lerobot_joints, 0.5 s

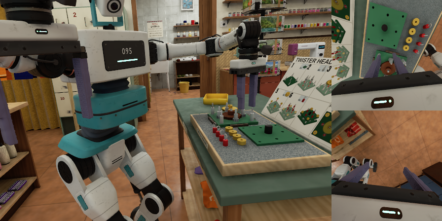R joints -3 108 23 117 -64 99 -147, 330 -386 219, 0 0 -100, 0 -100 0, 128. L joints 91 42 -82 90 -89 99 20, 508 228 118, 1 0 -100, -48 -88 -1, 44. Torso joints 275. Base. Camera 707 -564 333, -56 78 -28, 82 57 -6
{"right_j1.pos": -3.0, "right_j2.pos": 108.3, "right_j3.pos": 23.5, "right_j4.pos": 116.9, "right_j5.pos": -64.2, "right_j6.pos": 98.8, "right_j7.pos": -146.7, "right_grip.pos": 100, "left_j1.pos": 91.4, "left_j2.pos": 42.1, "left_j3.pos": -81.7, "left_j4.pos": 90.0, "left_j5.pos": -89.4, "left_j6.pos": 98.9, "left_j7.pos": 19.6, "left_grip.pos": 35, "t1.pos": 274.9, "forward.pos": 0.0, "left.pos": 0.0, "turn_left.pos": 0.0}

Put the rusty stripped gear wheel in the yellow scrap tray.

{"right_j1.pos": -2.9, "right_j2.pos": 108.6, "right_j3.pos": 23.7, "right_j4.pos": 116.6, "right_j5.pos": -63.9, "right_j6.pos": 98.9, "right_j7.pos": -146.8, "right_grip.pos": 100, "left_j1.pos": 91.3, "left_j2.pos": 56.4, "left_j3.pos": -81.3, "left_j4.pos": 107.2, "left_j5.pos": -86.4, "left_j6.pos": 99.2, "left_j7.pos": 22.8, "left_grip.pos": 35, "t1.pos": 271.8, "forward.pos": 0.0, "left.pos": -0.1, "turn_left.pos": 0.0}
